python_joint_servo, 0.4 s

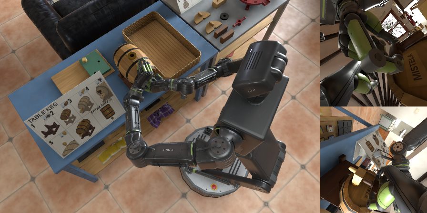R joints 26 19 -57 117 -29 -61 -27, 515 -32 939, 90 -38 -21, 38 92 -3, 22, tips 17 21 107, 17 72 108, 6 45 64, -10 42 57, -22 41 52. L joints 72 28 -98 76 42 57 -46, 550 -51 1059, 66 -68 31, 75 56 -35, 0, tips 15 -40 123, 18 -51 125, 6 -44 68, -10 -41 61, -21 -40 55. Torso joints 415. Base. Camera 99 484 2035, 24 -34 -91, -87 -49 -4
right.servo_j([0.453, 0.337, -0.998, 2.042, -0.498, -1.061, -0.467])
right.gripper.move(0.022)
right.move_thumb(0.017, 0.021, 0.107)
right.move_index(0.017, 0.072, 0.108)
right.move_middle(0.006, 0.045, 0.064)
right.move_ring(-0.010, 0.042, 0.057)
right.move_little(-0.022, 0.041, 0.052)
left.servo_j([1.250, 0.490, -1.710, 1.333, 0.725, 0.997, -0.804])
left.gripper.move(0.000)
left.move_thumb(0.015, -0.040, 0.123)
left.move_index(0.018, -0.051, 0.125)
left.move_middle(0.006, -0.044, 0.068)
left.move_ring(-0.010, -0.041, 0.061)
left.move_little(-0.021, -0.040, 0.055)
torso.move(0.415)
base.move(0.000, 0.000, 0.000)

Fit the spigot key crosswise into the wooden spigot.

right.servo_j([0.444, 0.345, -0.998, 2.031, -0.514, -1.022, -0.446])
right.gripper.move(0.007)
right.move_thumb(0.016, 0.025, 0.105)
right.move_index(0.018, 0.068, 0.107)
right.move_ring(-0.010, 0.043, 0.057)
right.move_little(-0.021, 0.041, 0.052)
left.move_thumb(0.015, -0.043, 0.122)
left.move_index(0.017, -0.048, 0.124)
left.move_middle(0.006, -0.044, 0.069)
